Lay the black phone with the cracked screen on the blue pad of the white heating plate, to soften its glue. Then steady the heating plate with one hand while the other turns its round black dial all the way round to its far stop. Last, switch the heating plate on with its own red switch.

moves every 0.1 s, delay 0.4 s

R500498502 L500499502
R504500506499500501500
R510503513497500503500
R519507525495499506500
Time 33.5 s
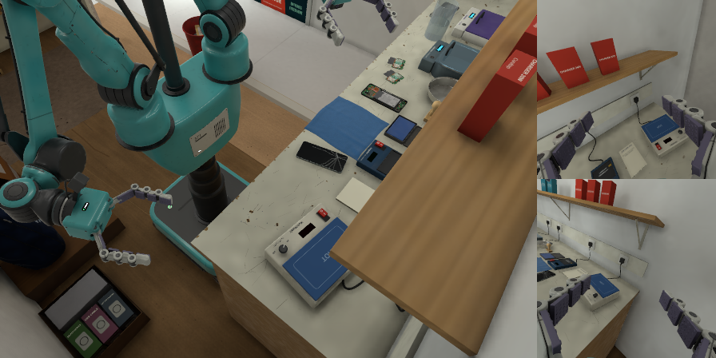C556 R452649321598516486487494401116e404567393 L551604406538529412408497460116e433570509

R528511536492499508496 L500498502
R536514545490498511500
R541517551488498513496
R543518554486497514500
R544519555483496515500
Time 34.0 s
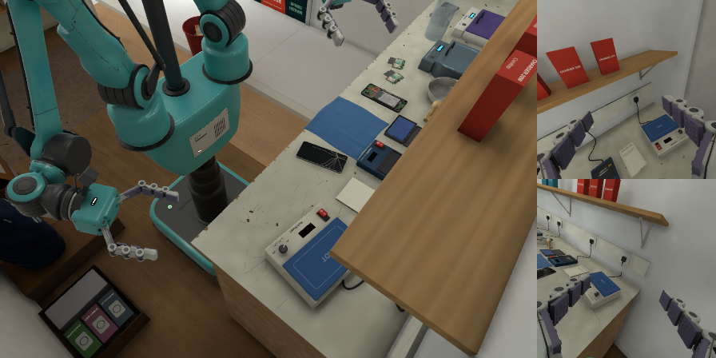C556 R457651326597520486488489401115e406566398 L551604406538529412408497460116e433570509

R544519555481494516500
R543519555478492517497
R543519555474489519500
R543519555469485520500
R542518555464480521500
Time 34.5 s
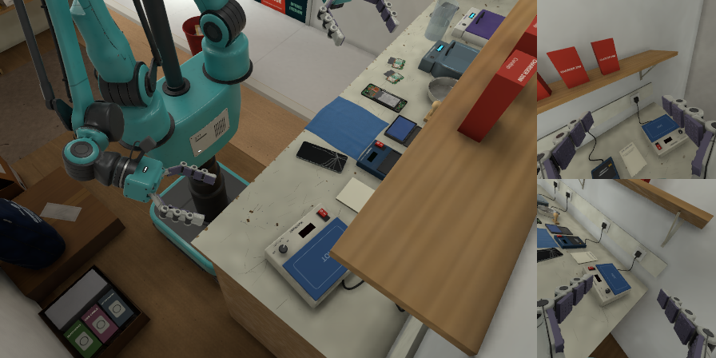C556 R474659346592535484496468405111e411562416 L552604406538529412409497460116e433570509

R542517554459476521497
R540516552456471522500
R539515549454467521500
R538514547453464521500
R537514546454461521497
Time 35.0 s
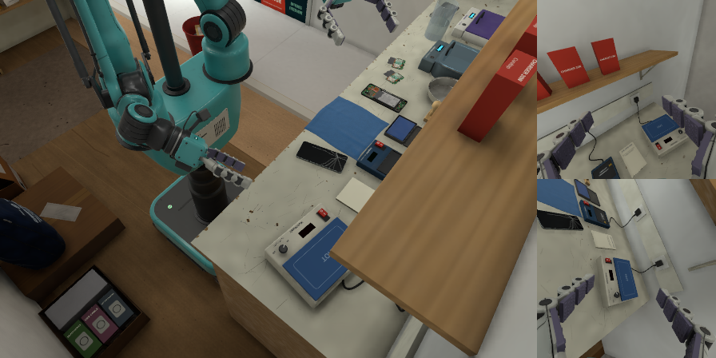C556 R491668368583553484528435429105e404563435 L552604406538529412409497460116e433570509

R538514547455460522500
R540515549458459522500
R542516552461459522500
R544517553466461522497
R545518554471464522500
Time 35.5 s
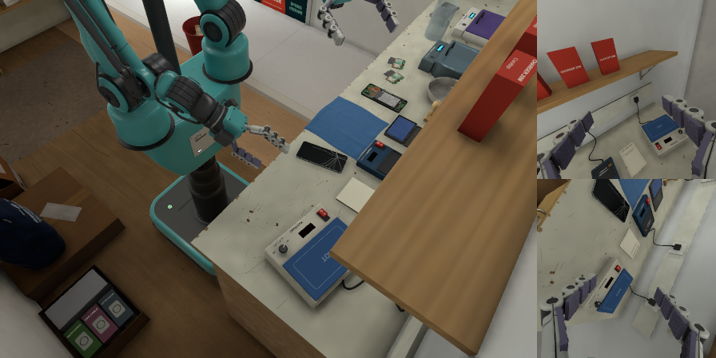C556 R506675386573566483567426501102e399563429 L552604406538529412409497460116e433570509

R545518555477468521500
R544521554481471520500
R543525553485475520500
R539533548489478519500
R535543541492481519497
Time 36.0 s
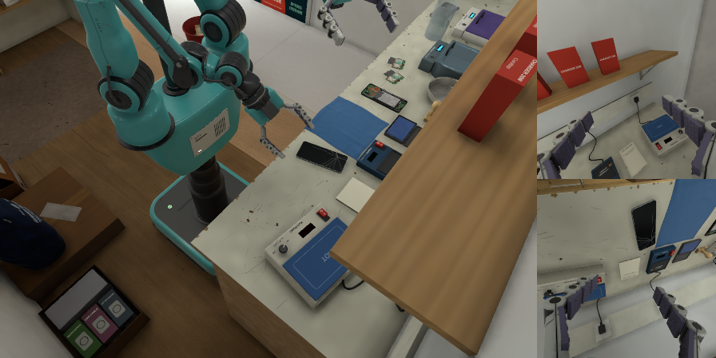C556 R524682407559579483567463565099e417562422 L552604406538529412409497460116e433570509

R527552530495484518500
R519557519496487516500
R511552510498491513500
R505542504499494510500
R501527501
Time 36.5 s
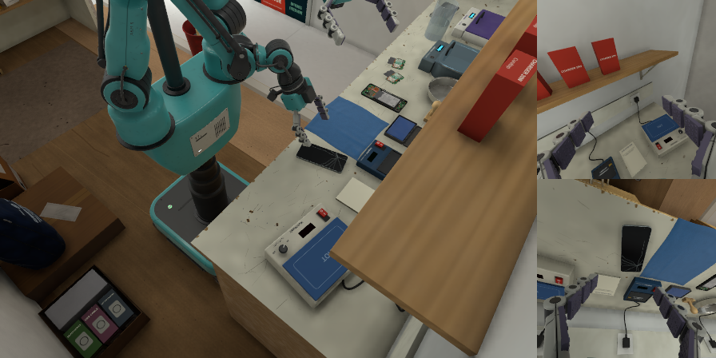C556 R539696425542589484550492586097e445569427 L552604407538529412409497460116e432571509

R499514500500498504500
hold
hold
hold
hold
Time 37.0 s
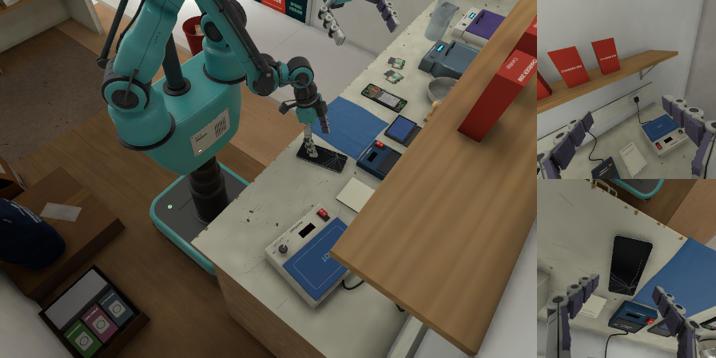C556 R542713427531594486542500591096e462579429 L552604407538529412408497460116e432571509

hold
hold
R498496499
hold
hold
R498498500
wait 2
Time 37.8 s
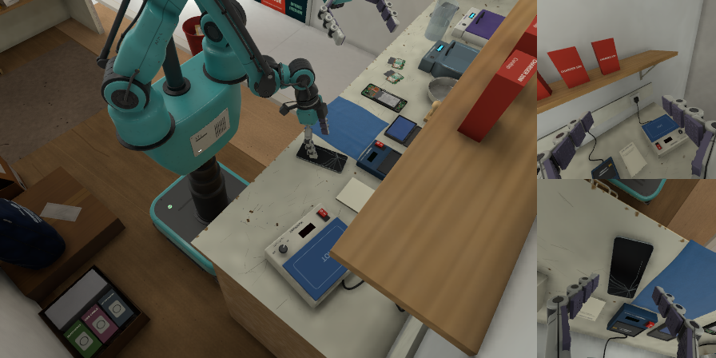C556 R542713427530594486542500591096e462579429 L552604407538529412408497460116e432571509

R501506499
R504514497
R507523496
R509528495500501500500
R508526496
R506521497
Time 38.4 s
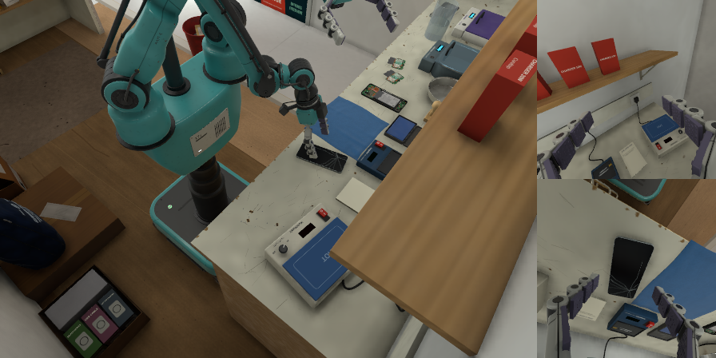C556 R543714427530594486542500591096e464580429 L552604407538529412408497460116e432571509

R503512498
hold
hold
hold
R499498500500500499464
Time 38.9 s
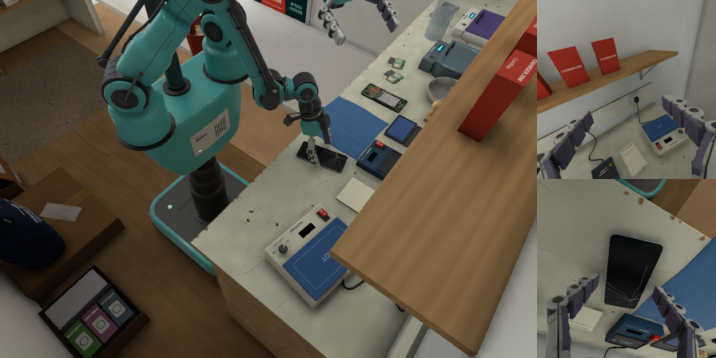C556 R546724425530594485543500590096e472587429 L552604407538529412408497460116e432571509

hold
hold
hold
hold
hold
hold
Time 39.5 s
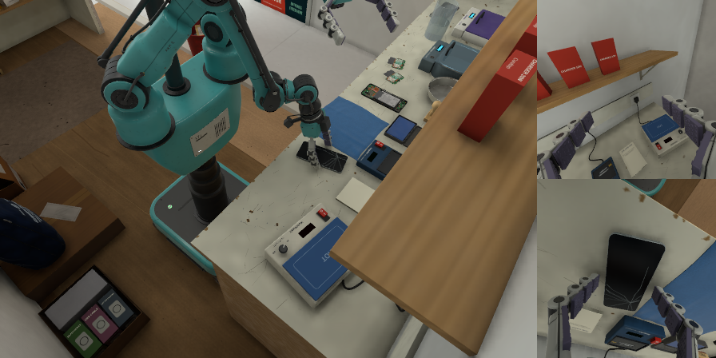C556 R546725425531594485543500590079e473588429 L552604407538529412408497460116e432571509

hold
R499489499
R499477498
R498458496
R497443492500499500500
R497437482501496500500
R496440470501492501500
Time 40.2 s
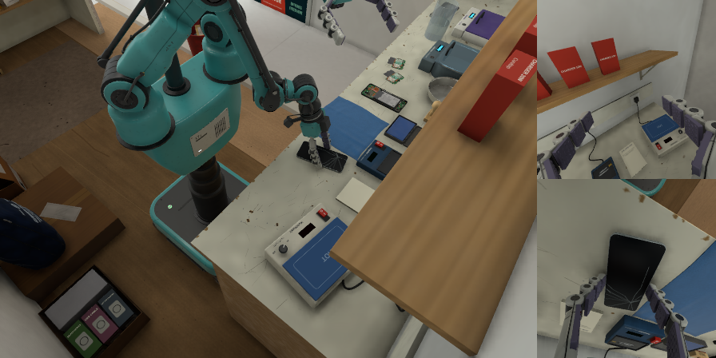C556 R546723425531594485543500590074e471586429 L552604407538529412408497460116e432571509

R495455453501486502500
R495472439501481502500
R494487430501477502500
R494494426502476502500
R493498425501474501500
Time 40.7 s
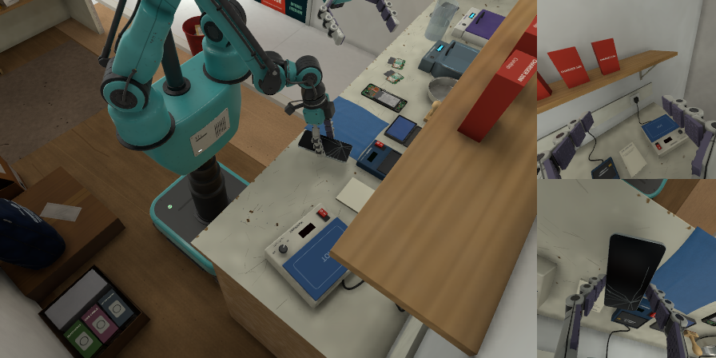C556 R546703419530595488538500593074e454573423 L552604407538529412408497460116e432570509

R493499425501473501500
R493499425501472500500
R493499425501471500500
R493499425500469499500
R493499425500468498500
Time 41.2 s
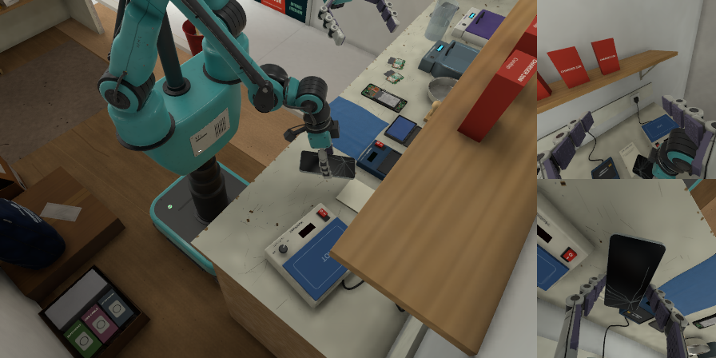C556 R544698392529596500507498600074e452573410 L552604406538529412408497460116e432571509

R493499426499467497500
R493500427499466496500
R494506431499469495500
R495512437499474496500
R496516451499483497500
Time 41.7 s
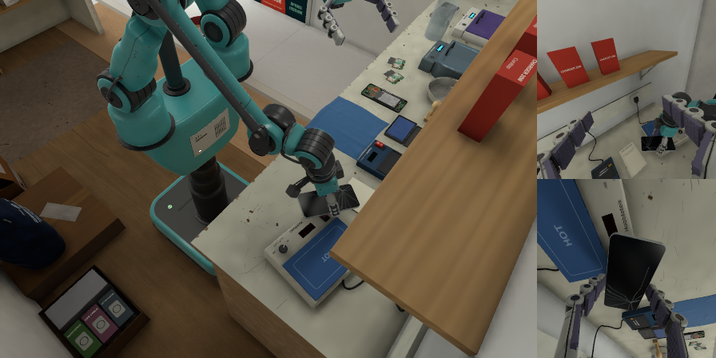C556 R542699362527595514465496594074e455579394 L552604406538529412408497460116e432571509

R496517467
R497511482
hold
R499501498
hold
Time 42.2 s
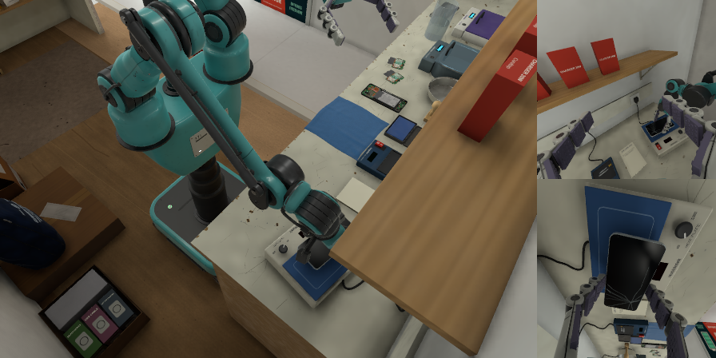C556 R541703337525594523434499575074e459590380 L552604406538529412408497460116e432571509

hold
hold
hold
R499497501
hold
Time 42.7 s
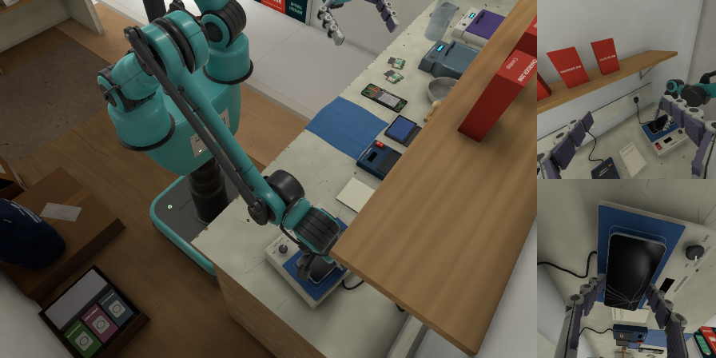C556 R540706333525594523433500574074e460592378 L552604406538529412408497460116e432571509

R500497502
R500497502
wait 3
R499502501
R499507501
R499511501500499499500
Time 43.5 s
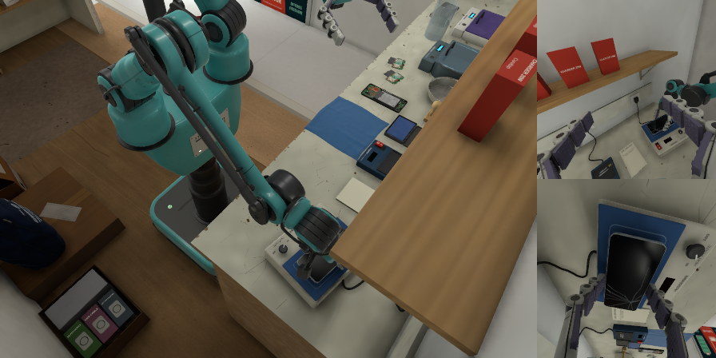C556 R540706334525594523433500574074e460592378 L552604406538529412408497460116e432571509

R499511501
R499507501
R499503501500500500516
hold
hold
hold
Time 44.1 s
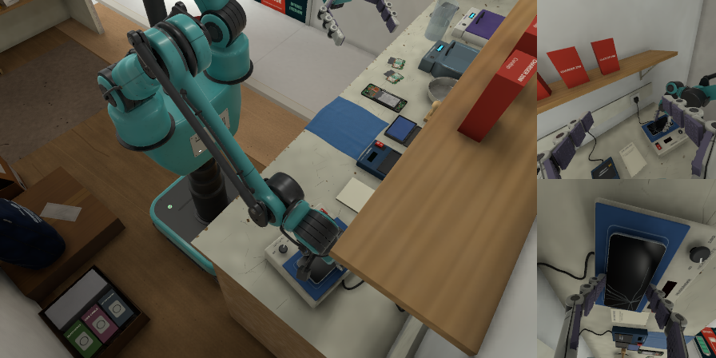C556 R540709334525594523432500574074e461594377 L552604406538529412408497460116e432571509

hold
hold
hold
hold
R499499500
hold
